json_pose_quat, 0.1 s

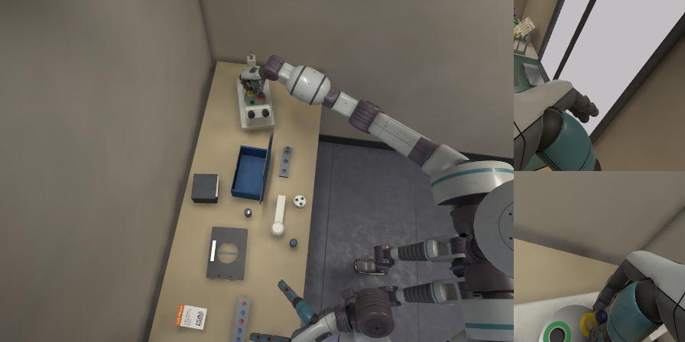R 782 -846 106, 1 0 -100, 82 -57 1, 7, tips 17 37 153, 26 75 155, 9 55 88. L 690 179 578, 78 -42 -47, -47 -88 1, 119, tips 21 14 152, 30 -130 154, 6 -130 154. Base. Camera 709 177 1518, 2 -38 -92, -100 -2 -2
{"right": {"position": [0.782, -0.846, 0.106], "rotation": [0.004, 0.887, 0.463, 0.003], "gripper": 0.007, "thumb": [0.017, 0.037, 0.153], "index": [0.026, 0.075, 0.155], "middle": [0.009, 0.055, 0.088]}, "left": {"position": [0.690, 0.179, 0.578], "rotation": [0.132, 0.831, -0.205, 0.500], "gripper": 0.119, "thumb": [0.021, 0.014, 0.152], "index": [0.030, -0.130, 0.154], "middle": [0.006, -0.130, 0.154]}, "base": [0.000, 0.000, 0.000]}

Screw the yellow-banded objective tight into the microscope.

{"right": {"position": [0.782, -0.845, 0.106], "gripper": 0.000, "thumb": [0.023, 0.044, 0.152], "index": [0.024, 0.072, 0.153]}, "left": {"position": [0.690, 0.180, 0.578]}}
